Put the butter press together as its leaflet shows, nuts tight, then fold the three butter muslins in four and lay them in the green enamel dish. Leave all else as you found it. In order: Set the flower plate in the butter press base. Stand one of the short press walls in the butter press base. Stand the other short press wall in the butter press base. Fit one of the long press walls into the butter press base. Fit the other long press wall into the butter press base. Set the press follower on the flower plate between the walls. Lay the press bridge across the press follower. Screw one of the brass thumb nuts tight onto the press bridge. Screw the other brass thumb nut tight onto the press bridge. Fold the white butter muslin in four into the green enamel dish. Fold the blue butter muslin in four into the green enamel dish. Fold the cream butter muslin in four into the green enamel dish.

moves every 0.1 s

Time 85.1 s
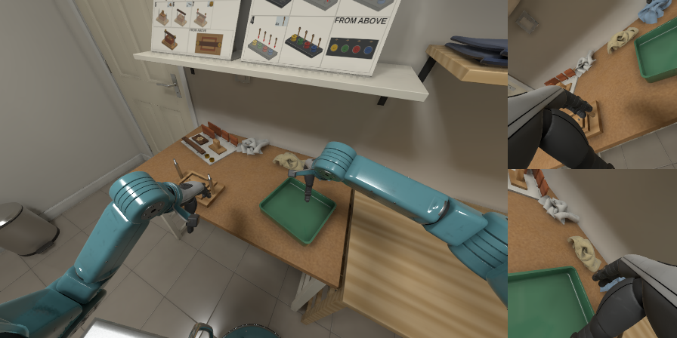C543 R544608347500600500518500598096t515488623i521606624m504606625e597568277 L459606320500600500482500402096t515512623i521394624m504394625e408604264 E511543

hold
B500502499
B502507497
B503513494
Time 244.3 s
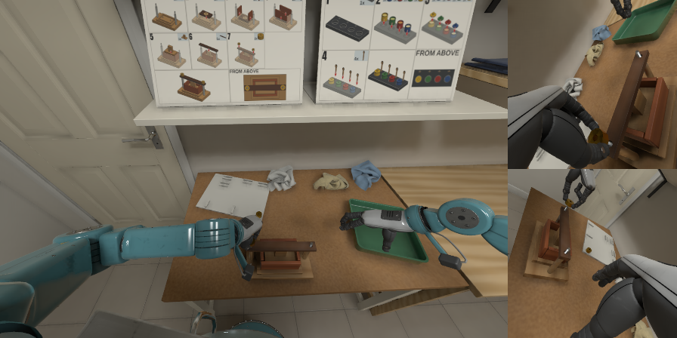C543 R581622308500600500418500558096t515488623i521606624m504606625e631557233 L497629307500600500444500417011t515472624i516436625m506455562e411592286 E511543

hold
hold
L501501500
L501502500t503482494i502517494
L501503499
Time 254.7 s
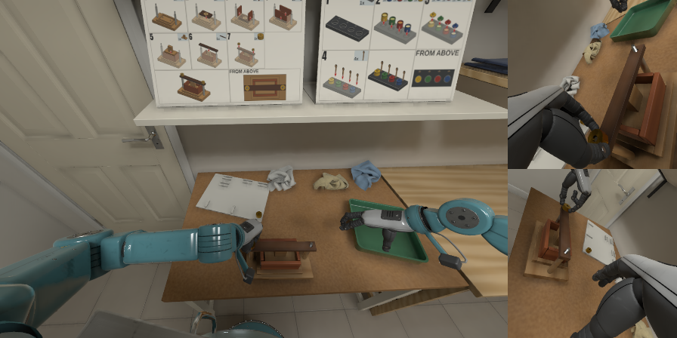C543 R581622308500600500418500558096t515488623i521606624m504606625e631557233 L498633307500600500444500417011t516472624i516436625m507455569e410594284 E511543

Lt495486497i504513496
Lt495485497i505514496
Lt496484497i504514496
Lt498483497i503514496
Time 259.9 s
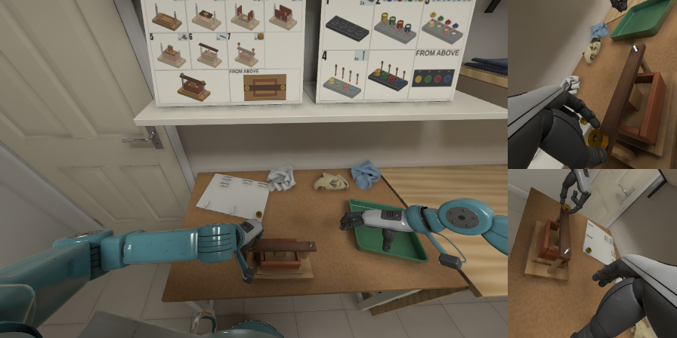C543 R581622308500600500418500558096t515488623i521606624m504606625e631557233 L498634307500600500444500417017t512475624i518432625m507455569e410594284 E511543

Lt508495499i495505499
Lt503488498i500512498
Lt501485497i502515497
Lt498487497
Lt497487497
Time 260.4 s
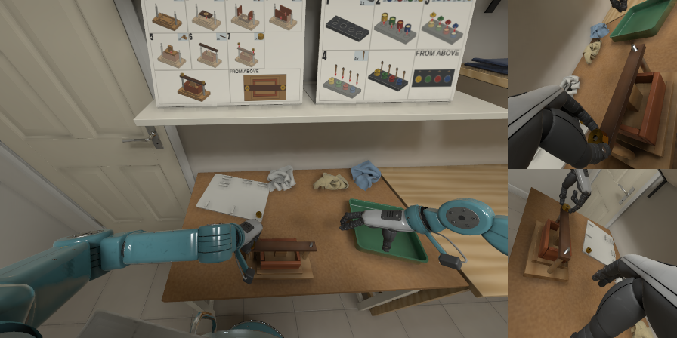C543 R581622308500600500418500558096t515488623i521606624m504606625e631557233 L498634307500600500444500417012t516472624i515436625m507455569e410594284 E511543

Lt497487497i504513496
Lt497486497i505514496
Lt496485497i505514496
Lt497484497i504514496
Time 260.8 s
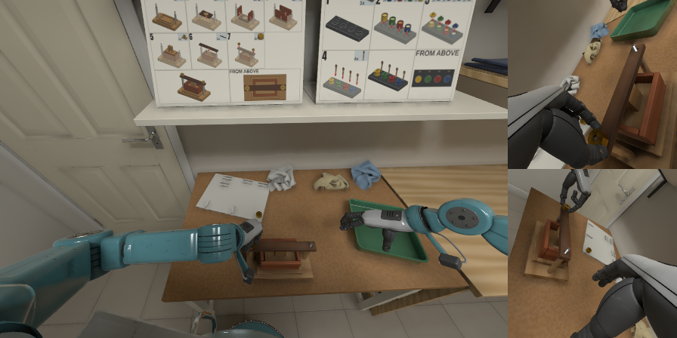C543 R581622308500600500418500558096t515488623i521606624m504606625e631557233 L498634307500600500444500417011t511472625i521437625m507455569e410594284 E511543

Lt498483497i503514496
Lt500482497i501514496
Li499513496
Lt496497500i503500501
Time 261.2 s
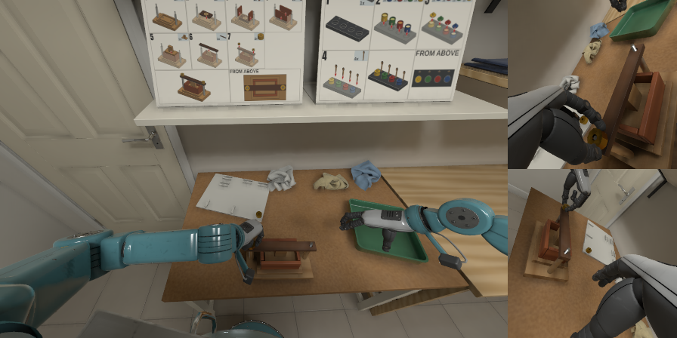C543 R581622308500600500418500558096t515488623i521606624m504606625e631557233 L498634307500600500444500417004t503468624i527443625m507455569e410594284 E511543

Lt496500500i505497501
Li504496500
Lt501503500i499493500
Lt509506500i491492500
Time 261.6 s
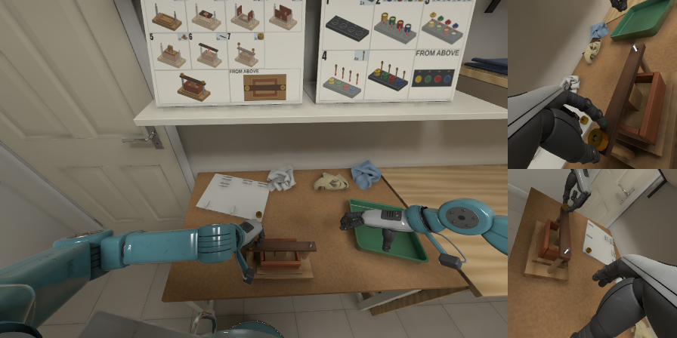C543 R581622308500600500418500558096t515488623i521606624m504606625e631557233 L498634307500600500444500417008t499470625i531439625m507455569e410594284 E511543

Lt515507499i485492500
Lt515505499i486495500
Lt510498499i493502499
Lt504491498i498510498
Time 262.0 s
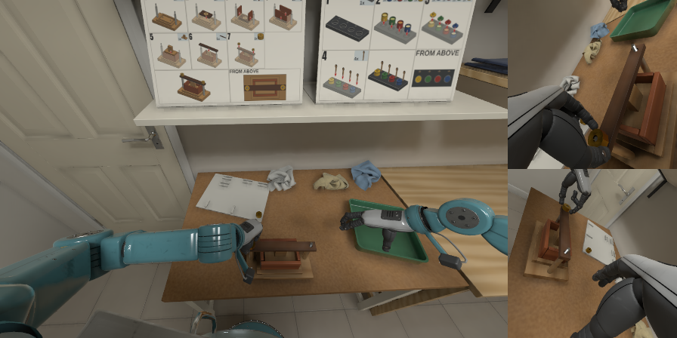C543 R581622308500600500418500558096t515488623i521606624m504606625e631557233 L498634307500600500444500417017t516475624i515432625m507455569e410594284 E511543

Lt501485497i501515497
Lt498487497i502514497
hold
Lt497488497i503513496
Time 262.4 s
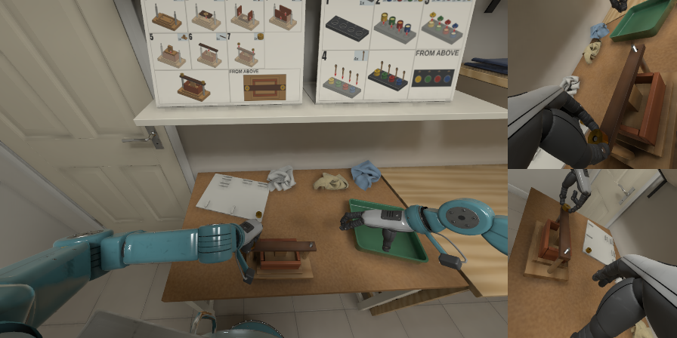C543 R581622308500600500418500558096t515488623i521606624m504606625e631557233 L498634307500600500444500417011t516472624i516436625m507455569e410594284 E511543

Lt496487497i504513496
Lt496486497i505514496
Lt496485497i505514496
Lt496483497i503514496
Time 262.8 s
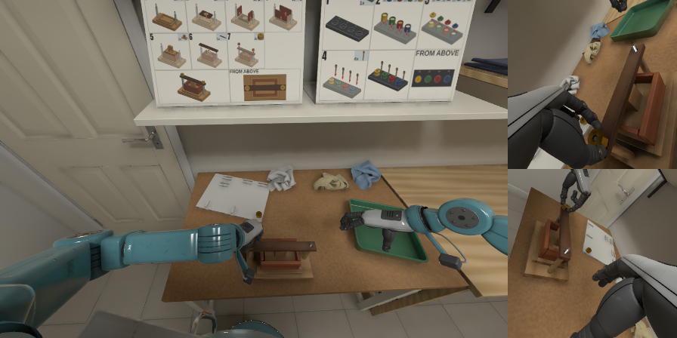C543 R581622308500600500418500558096t515488623i521606624m504606625e631557233 L498634307500600500444500417009t509471624i523439625m507455569e410594284 E511543

Lt498483498i501514497
Lt500483498i500513497
Lt496495500i504502500
Lt495498499i505498500
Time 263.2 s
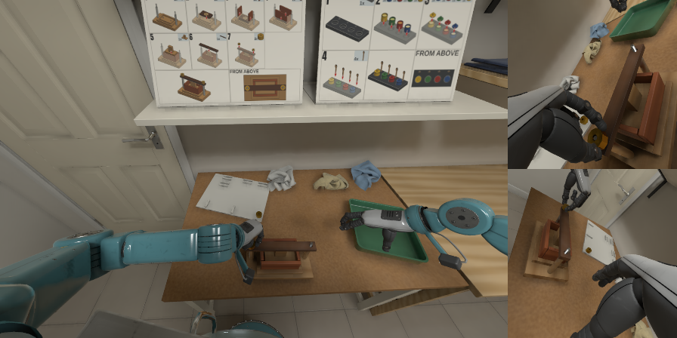C543 R581622308500600500418500558096t515488623i521606624m504606625e631557233 L498633307500600500444500417005t502469625i529443625m507455569e411594284 E511543

Lt495499499i505496500
Lt499502499i501495500
Lt506505500i494493500
Lt514507500i487492500
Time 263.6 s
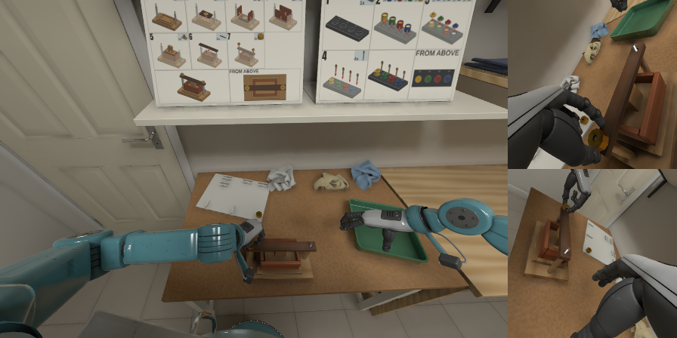C543 R581622308500600500418500558096t515488623i521606624m504606625e631557233 L498634307500600500444500417011t502472624i528436625m507455569e410594284 E511543

Lt517506500i485494500
Lt512501500i489499500
Lt506494499i496507499
Lt502487498i501513498
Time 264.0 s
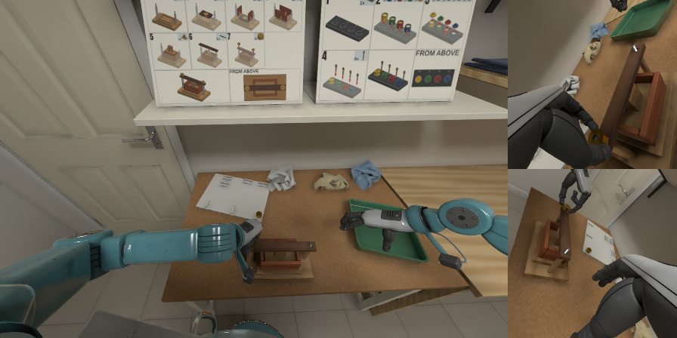C543 R581622308500600500418500558096t515488623i521606624m504606625e631557233 L498634307500600500444500417013t517473624i515435625m507455569e410594284 E511543

Lt501486497i502514497
Lt498487497
Lt497487497i502513496
Lt496487497i503513496
Lt496486497i505514496
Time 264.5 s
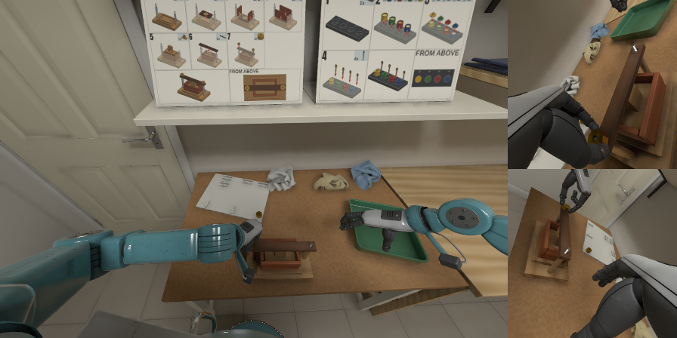C543 R581622308500600500418500558096t515488623i521606624m504606625e631557233 L498634307500600500444500417012t514472624i516436625m507455569e410594284 E511543

Lt496485497i505514496
Lt496483497i504515496
Lt498483497i502514496
Lt500483497i501514496
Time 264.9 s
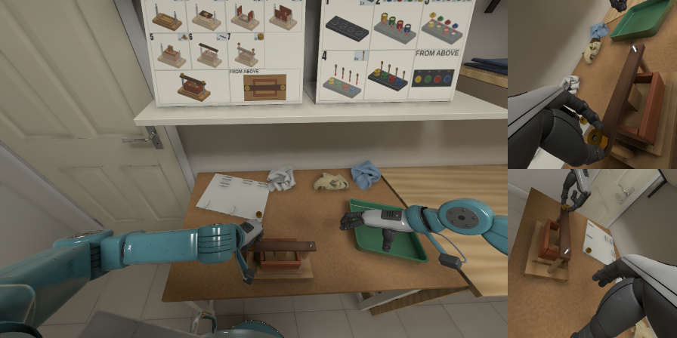C543 R581622308500600500418500558096t515488623i521606624m504606625e631557233 L498634307500600500444500417007t505470625i525440625m507455569e410594284 E511543

Lt502483497
Lt496497500i504500500
Lt496500500i505496500
Lt498502500i504495501
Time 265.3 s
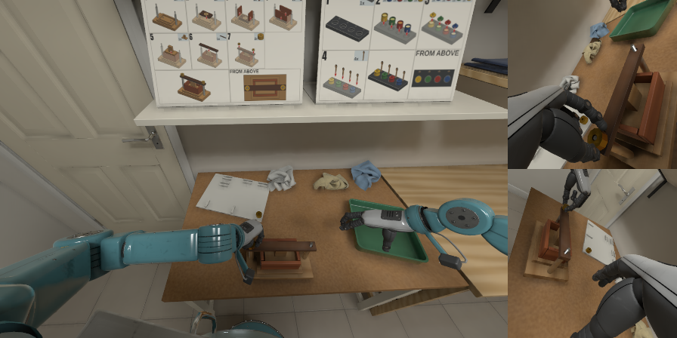C543 R581622308500600500418500558096t515488623i521606624m504606625e631557233 L498634307500600500444500417005t500468625i530442625m507455569e410594284 E511543

Lt503504499i498493500
Lt511506499i490492500
Lt516506500i485493500
Lt514503500i487497500
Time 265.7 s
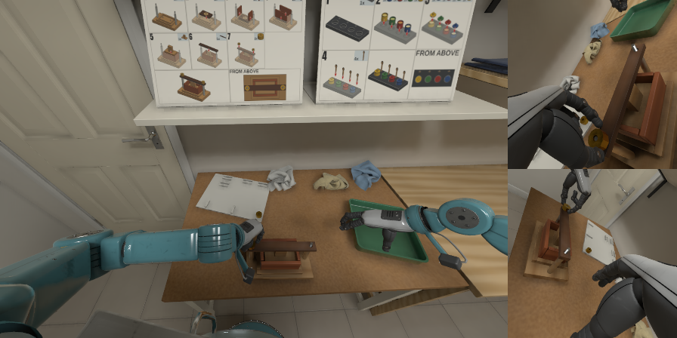C543 R581622308500600500418500558096t515488623i521606624m504606625e631557233 L498634307500600500444500417015t509474624i522433625m507455569e410594284 E511543

Lt508497499i493503499
Lt504490498i499510498
Lt501486497i501514497
Lt498487497i502514497
hold
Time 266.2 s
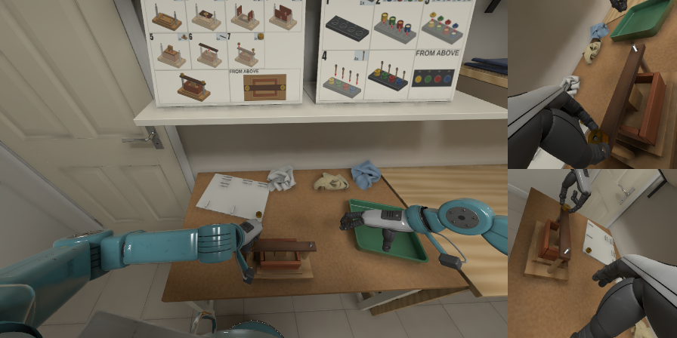C543 R581622308500600500418500558096t515488623i521606624m504606625e631557233 L498634307500600500444500417011t516472624i515435625m507455569e410594284 E511543

Lt497488497i503513496
Lt497487497i504513496
Lt496486497i504513496
Li504514496
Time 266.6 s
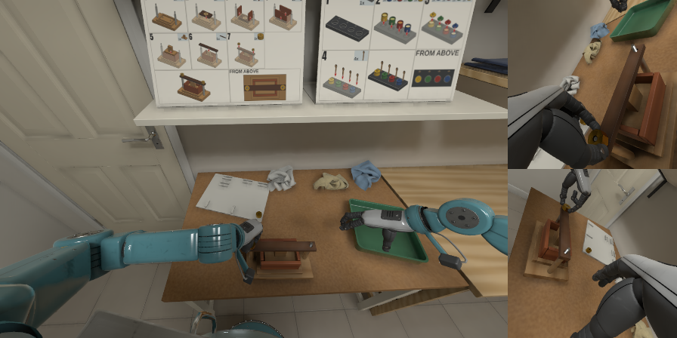C543 R581622308500600500418500558096t515488623i521606624m504606625e631557233 L498634307500600500444500417011t513472624i519436625m507455569e410594284 E511543

Lt497485497i503514496
Lt498484497i502514496
hold
Lt496497500i502500500
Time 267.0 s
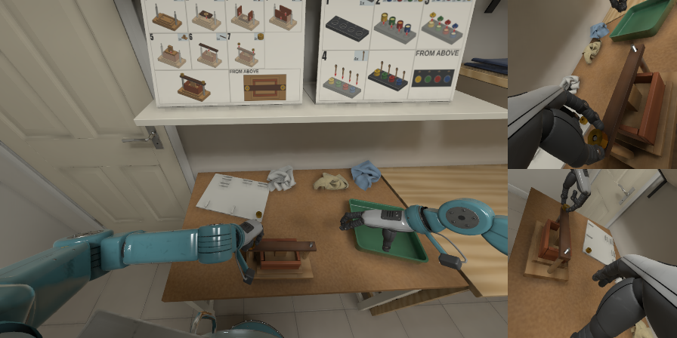C543 R581622308500600500418500558096t515488623i521606624m504606625e631557233 L498634307500600500444500417007t506470624i525440625m507455569e410594284 E511543

Lt496501500i504497500
Lt496501499i503496500
Lt500503499i500495500
Lt506504500i493494500
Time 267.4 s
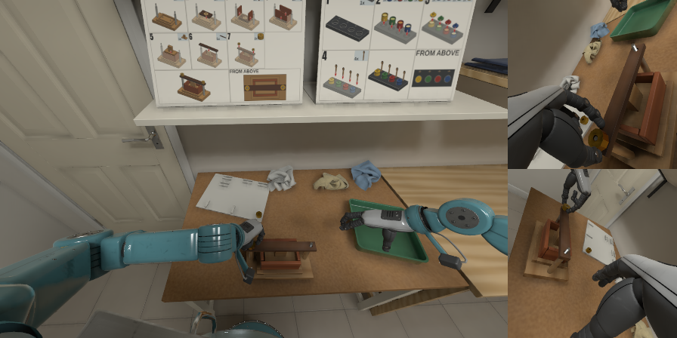C543 R581622308500600500418500558096t515488623i521606624m504606625e631557233 L498634307500600500444500417011t503472624i528436625m507455569e410594284 E511543

Lt512504500i489495500
Lt513503500i489497500
Lt508499500i493502500
Lt504492499i498508499
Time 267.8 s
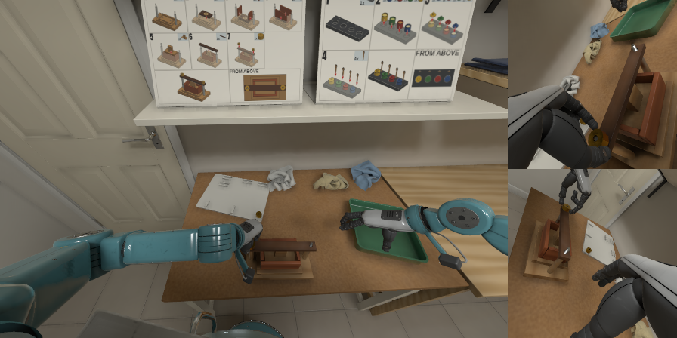C543 R581622308500600500418500558096t515488623i521606624m504606625e631557233 L498634307500600500444500417017t516476624i516432625m507455569e410594284 E511543

Lt501486498i501514498
Lt498486497i502514497
hold
Lt498488497i502513496
Lt498488497
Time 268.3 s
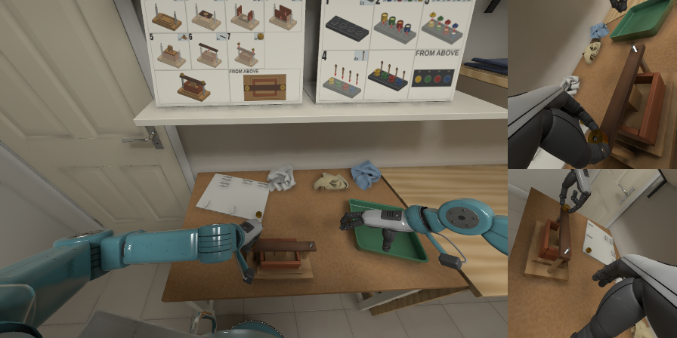C543 R581622308500600500418500558096t515488623i521606624m504606625e631557233 L498634307500600500444500417011t515472624i515436625m507455569e410594284 E511543

Li503513496
hold
Lt498487497
Lt498487497i502513496
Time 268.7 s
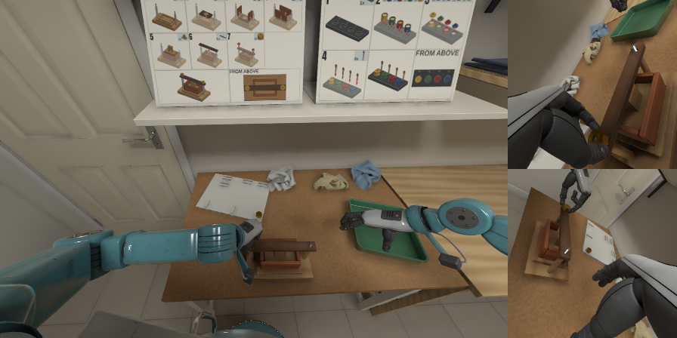C543 R581622308500600500418500558096t515488623i521606624m504606625e631557233 L498634307500600500444500417011t514472624i517436625m507455569e410594284 E511543

hold
Lt498499500i501500500
Lt498502500i501498500
Lt498504500i501496500
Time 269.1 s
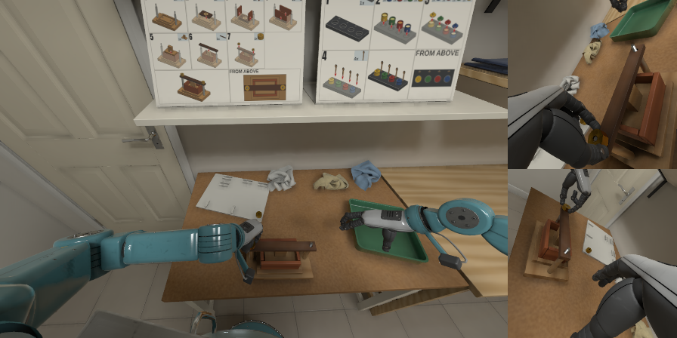C543 R581622308500600500418500558096t515488623i521606624m504606625e631557233 L498634307500600500444500417013t513473625i519435626m507455569e410594284 E511543

Lt499503499
Lt501502500i498498500
Lt504501500i496499500
Lt505501500i495499500
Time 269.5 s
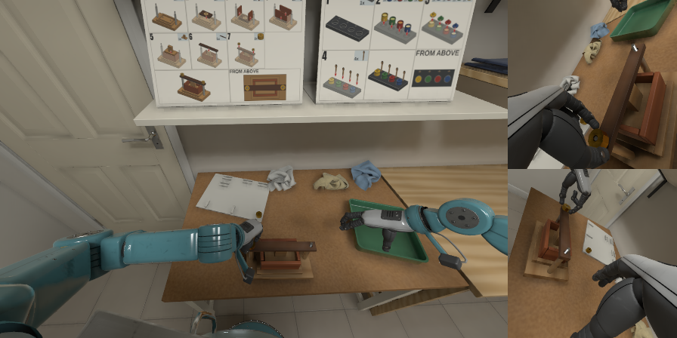C543 R581622308500600500418500558096t515488623i521606624m504606625e631557233 L498634307500600500444500417017t513476624i518432625m507455569e410594284 E511543

Lt504499500i497501500
Lt502494499i499506499
Lt501488498i502512498
Lt500485497i502515497
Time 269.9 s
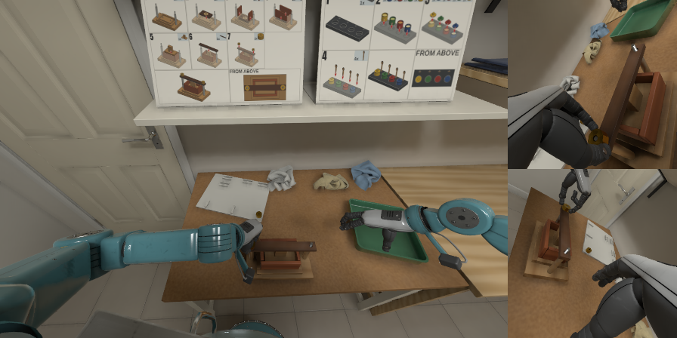C543 R581622308500600500418500558096t515488623i521606624m504606625e631557233 L498634307500600500444500417013t517473624i515435625m507455569e410594284 E511543

Lt497487497
hold
Lt498488497i502513496
hold
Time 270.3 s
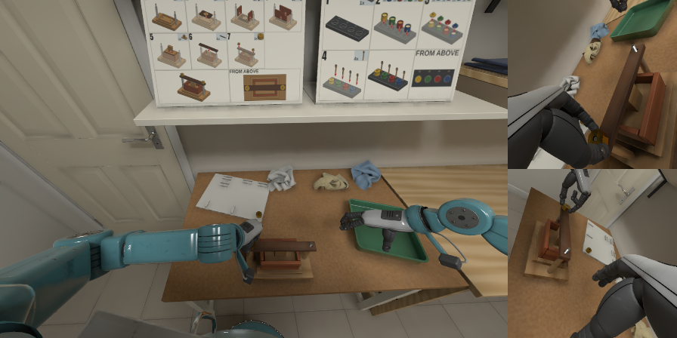C543 R581622308500600500418500558096t515488623i521606624m504606625e631557233 L498634307500600500444500417012t515472624i515436626m507455569e410594284 E511543

Li503513496
hold
Lt499487497
Lt499487497
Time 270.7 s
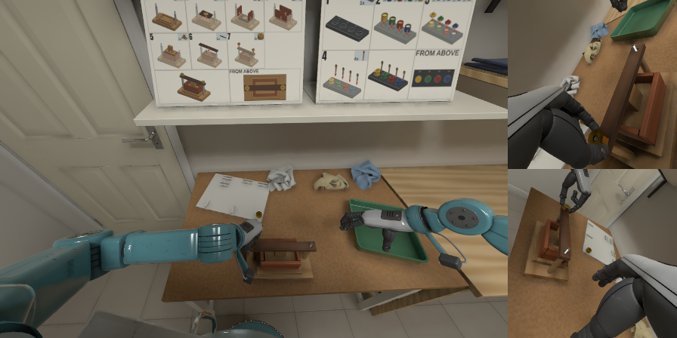C543 R581622308500600500418500558096t515488623i521606624m504606625e631557233 L498634307500600500444500417012t514472624i517436625m507455569e410594284 E511543

hold
Lt502489497i501510497
Lt501497499i500502499
Lt501504500i500496500
Lt500504500
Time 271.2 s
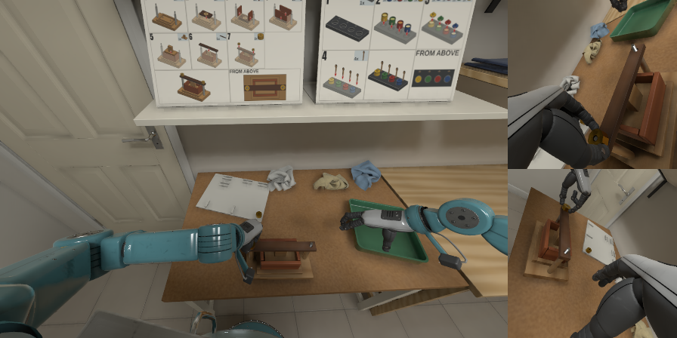C543 R581622308500600500418500558096t515488623i521606624m504606625e631557233 L498634307500600500444500417014t515473624i517434625m507455569e410594284 E511543

Li500497500
hold
Lt501501500i499499500
L500501500t500499500i500501500
Lt500499500i499500500m500501502
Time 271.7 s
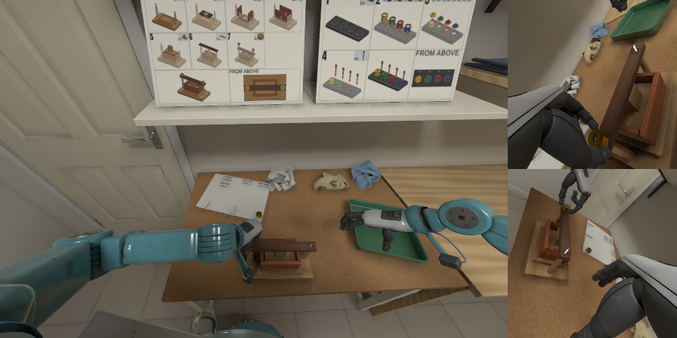C543 R581622308500600500418500558096t515488623i521606624m504606625e631557233 L498634307500600500444500417017t515476624i516432625m507455569e410594284 E511543

Li499499500m500501505
Lm500501504
Lt500496500i499504500m500500503
Lt500495500i500505500
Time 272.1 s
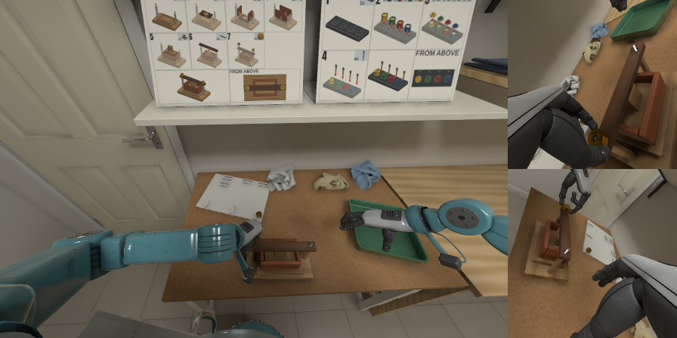C543 R581622308500600500418500558096t515488623i521606624m504606625e631557233 L498634307500600500444500417014t515474624i515433626m507456573e410594284 E511543

Li500505500
Lt500501500i500503500
Lt501496499i501504499
Lt501492498i501508498m500500498
Lt501488497i501510497m500500497
Li501510497m500500497
Lm500500497
Lm500500497
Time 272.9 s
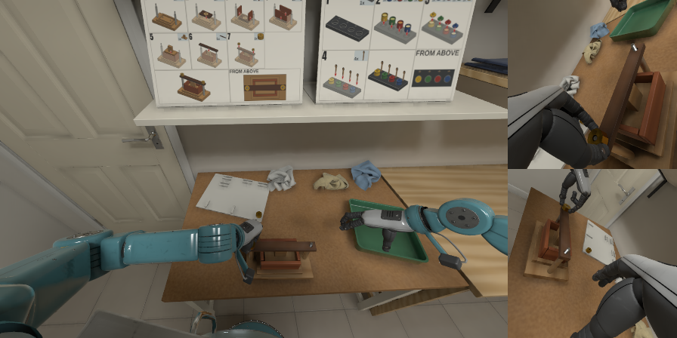C543 R581622308500600500418500558096t515488623i521606624m504606625e631557233 L498634307500600500444500417012t515472624i515436625m507456570e410594284 E511543

Lm500500497
hold
Lm500500497
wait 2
Lm500500497
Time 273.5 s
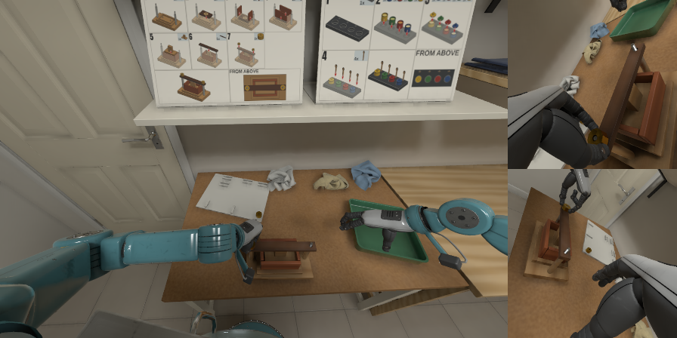C543 R581622308500600500418500558096t515488623i521606624m504606625e631557233 L498634307500600500444500417012t515472624i515436625m507456566e410594284 E511543

hold
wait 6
Lt500492498i501508498m500500501
Lt500502500i500498500m500500502
Lt500505500i500495500m500500503
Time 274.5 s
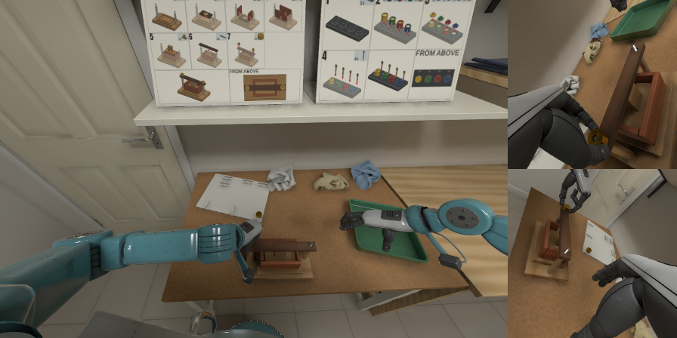C543 R581622308500600500418500558096t515488623i521606624m504606625e631557233 L498634307500600500444500417014t515474624i515434625m507456564e410594284 E511543

Lm500500503
hold
Lm500500502
hold
Lt500496500i500504500m500500502
Lt501490499i501510499
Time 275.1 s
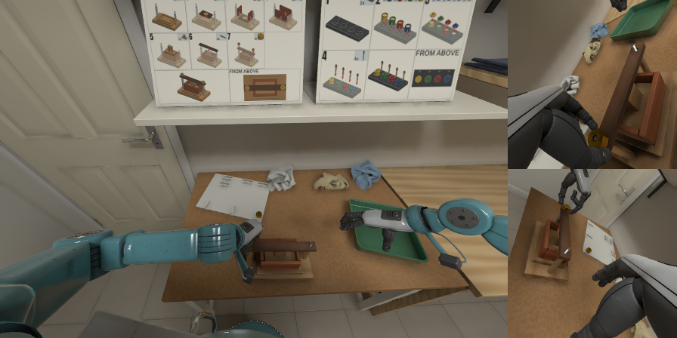C543 R581622308500600500418500558096t515488623i521606624m504606625e631557233 L498634307500600500444500417018t515477624i515431625m507456568e410594284 E511543

Lt501485497i502515497
Lt498487497i502514497m500500501
hold
Lt497487497i503513496
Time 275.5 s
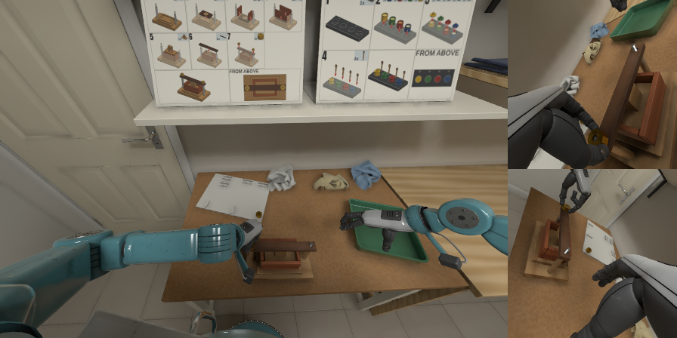C543 R581622308500600500418500558096t515488623i521606624m504606625e631557233 L498634307500600500444500417011t514473624i516436625m507456569e410594284 E511543

Lt497486497i504513496
Lt497485497i505513496
Lt497484497i504514496
Lt498483497i503514496m500500501
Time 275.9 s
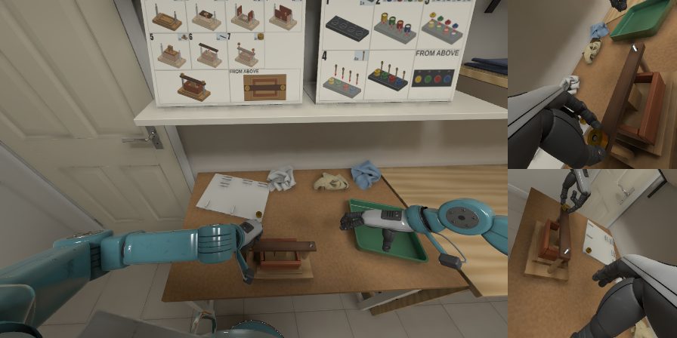C543 R581622308500600500418500558096t515488623i521606624m504606625e631557233 L498634307500600500444500417009t508471624i522438625m507456569e410594284 E511543

Li502514496
Lt501483498i500513496
Lt496496500i503501500
Lt496499500i504498500
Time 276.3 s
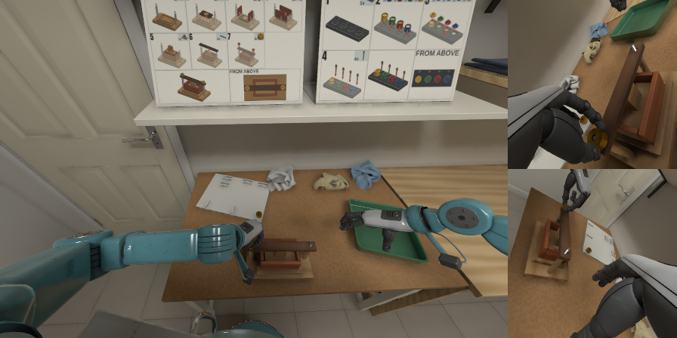C543 R581622308500600500418500558096t515488623i521606624m504606625e631557233 L498634307500600500444500417003t501468624i528443625m507456570e410594284 E511543

Lt496501500i505496501
Lt499503500i502495501
Lt505506500i495493500
Lt512507500i488492500
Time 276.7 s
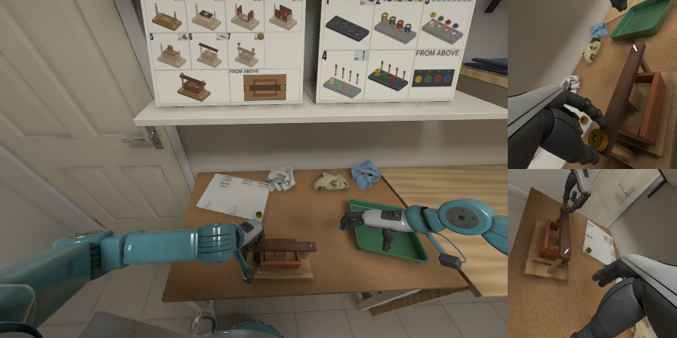C543 R581622308500600500418500558096t515488623i521606624m504606625e631557233 L498634307500600500444500417009t499471624i530437626m507456570e410594284 E511543

Lt515506500i486494500
Lt512502499i490499499
Lt506494499i495506499
Lt503488498i499513498
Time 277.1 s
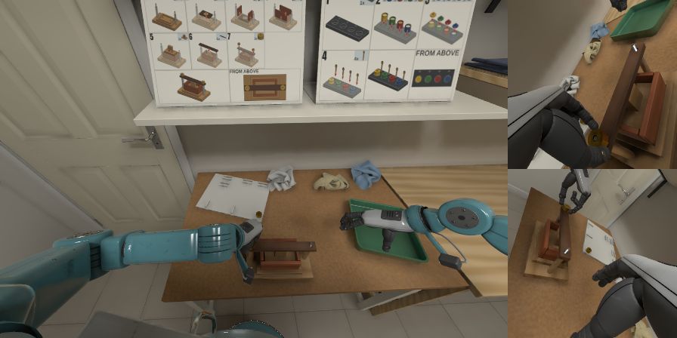C543 R581622308500600500418500558096t515488623i521606624m504606625e631557233 L498634307500600500444500417015t514474624i516433625m507456570e410594284 E511543

Lt501486497i501514497
Lt498488497i502513497
Lt498488497i503513496
Lt497487497i504513496
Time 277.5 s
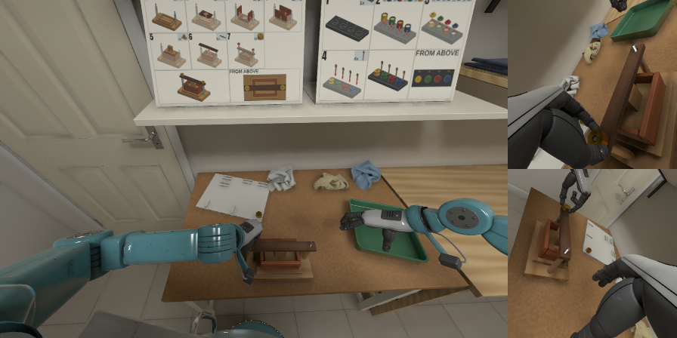C543 R581622308500600500418500558096t515488623i521606624m504606625e631557233 L498634307500600500444500417011t513472624i517436625m507456570e410594284 E511543

Lt496486497i504513496
Lt496485497i504514496
Lt497484497i503514496
Lt498484497i502515496
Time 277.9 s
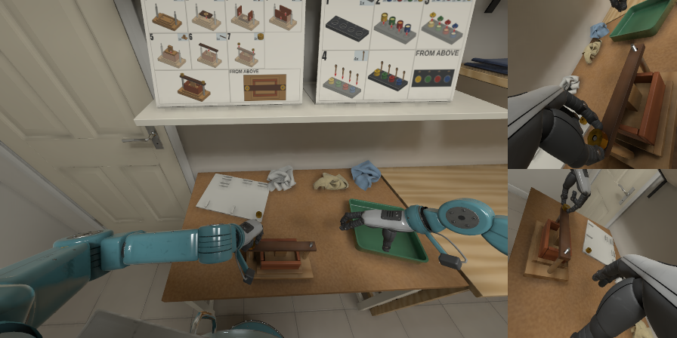C543 R581622308500600500418500558096t515488623i521606624m504606625e631557233 L498634307500600500444500417008t506470624i524439625m507456570e410594284 E511543

Lt500483498i501514496
Li499514496
Lt497498500i504500500
Lt496501500i505497500
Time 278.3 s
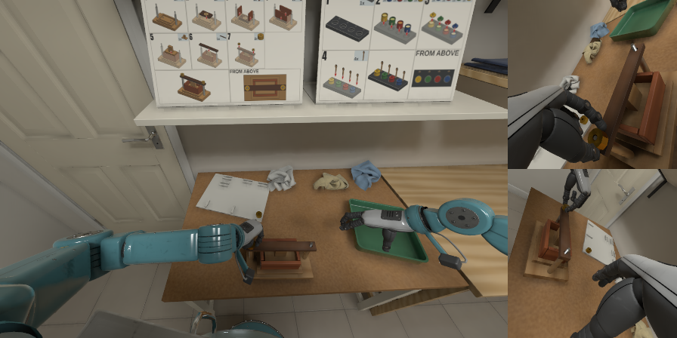C543 R581622308500600500418500558096t515488623i521606624m504606625e631557233 L497634307500600500444500417004t500468624i529442625m507456570e410594284 E511543

Lt497502500i503496500
Lt502505500i498493500
Lt510507500i491492500
Lt515507500i486493500
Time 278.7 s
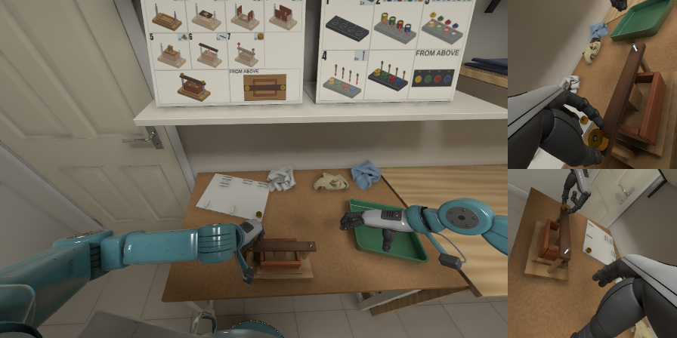C543 R581622308500600500418500558096t515488623i521606624m504606625e631557233 L498634307500600500444500417013t504473625i525434625m507456570e410594284 E511543

Lt514504499i488497500
Lt508498499i493503500
Lt503490498i498510498
Lt502486497i501514497
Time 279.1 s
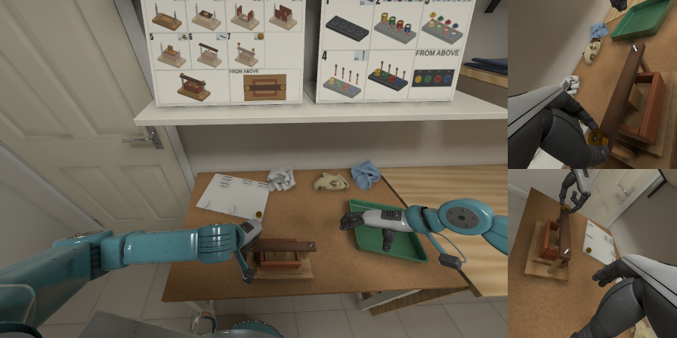C543 R581622308500600500418500558096t515488623i521606624m504606625e631557233 L498634307500600500444500417012t515473624i515435625m507456570e410594284 E511543

Lt499487498i502513497
Lt498487497
Lt497487497i503513496
Lt497486497i504513496
Lt497485497i505514496
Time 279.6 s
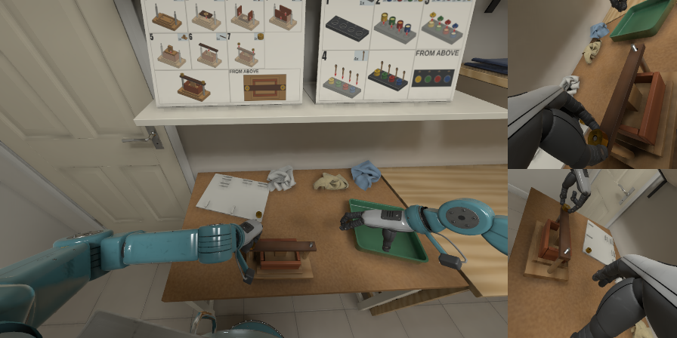C543 R581622308500600500418500558096t515488623i521606624m504606625e631557233 L498634307500600500444500417011t511472624i518436625m507456570e410594284 E511543

Lt497484497i504514496
Lt498484497i502514496
Lt500483498i501514497
hold
